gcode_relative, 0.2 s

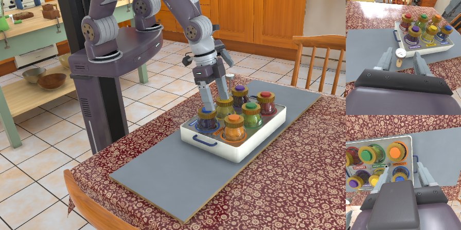R 526 -315 189, 23 -6 -97, -27 -96 0, 72. L 448 56 158, 67 -59 -45, -66 -76 0, 56. Base. Camera 796 -1200 660, -38 79 -48, 92 38 -10

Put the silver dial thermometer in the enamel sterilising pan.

T1 G91 G1 X-41.3 Y-8.4 Z9.3 A0.1 B0.2 C-2.4 S72.1
